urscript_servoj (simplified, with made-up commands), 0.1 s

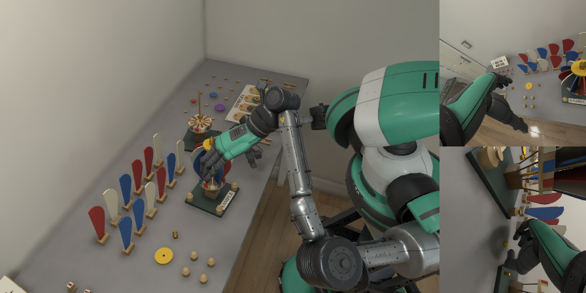R joints 0 50 9 123 33 -55 -30, 523 -376 19, 41 -48 -77, 77 64 0, 13, tips 17 27 107, 18 67 108, 6 43 74, -10 41 66, -22 39 60. L joints 109 14 -56 97 60 -116 67, 500 -16 343, 0 0 -100, -100 0 0, 96, tips 15 12 123, 21 -106 124, 4 -106 125, -13 -107 122, -28 -104 102. Torso joints 172. Base. Camera 616 592 975, -11 -73 -68, -99 14 0
right: servoj([-0.0074, 0.8662, 0.1487, 2.1446, 0.5789, -0.9680, -0.5215])
right: rq_move(221)
right: set_thumb([0.017, 0.027, 0.107])
right: set_index([0.018, 0.067, 0.108])
right: set_middle([0.006, 0.043, 0.074])
right: set_ring([-0.010, 0.041, 0.066])
right: set_little([-0.022, 0.039, 0.060])
left: servoj([1.8992, 0.2404, -0.9811, 1.6853, 1.0492, -2.0186, 1.1670])
left: rq_move(0)
left: set_thumb([0.015, 0.012, 0.123])
left: set_index([0.021, -0.106, 0.124])
left: set_middle([0.004, -0.106, 0.125])
left: set_ring([-0.013, -0.107, 0.122])
left: set_little([-0.028, -0.104, 0.102])
set_torso([0.172])
set_base([0.000, 0.000, 0.0000])

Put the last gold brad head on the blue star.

right: servoj([-0.0119, 0.8474, 0.1340, 2.1377, 0.5419, -0.9589, -0.5074])
right: set_little([-0.021, 0.039, 0.060])
set_base([0.000, 0.000, 0.0002])
